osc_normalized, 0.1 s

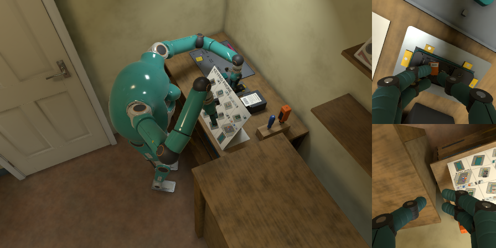R 391 -256 1236, 26 2 -97, -23 97 -4, 22, tips 0 -20 145, 12 19 146, -12 19 147. L 513 301 874, 2 2 -100, 58 81 2, 8, tips 0 13 146, 12 -12 146, -12 -12 147. Base. Camera 379 -1019 2275, -9 57 -82, 99 11 -3

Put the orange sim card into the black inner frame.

[0.000, 0.000, 0.000, 0.000, 0.000, 0.000, 0.65, 0.000, 0.000, 0.000, 0.000, 0.000, 0.000, 0.000, 0.000, 0.000, 0.000, 0.000, -0.026, 0.000, 0.000, 0.000, 0.88, 0.000, 0.000, 0.000, 0.000, 0.000, 0.000, 0.000, 0.000, 0.000, 0.000, 0.000, 0.000]
